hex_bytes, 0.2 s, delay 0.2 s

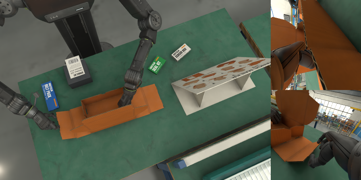R -376 1069 177, 52 86 3, 53 -30 -80, 27, tips 15 12 90, 13 67 92, 5 37 62, -8 34 55, -18 33 50. L -34 1112 245, 33 84 -43, 80 0 60, 0, tips 14 -31 104, 17 -40 103, 4 -41 103, -10 -42 100, -23 -47 91. Base. Camera 1927, 0 95 30, 100 0 0

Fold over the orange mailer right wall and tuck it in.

8498557D67987258068F88027CF81D80781C8178008008008008008008008008007FE7FD806800800800FFF800800800800800800800800800800800800800800800801803803
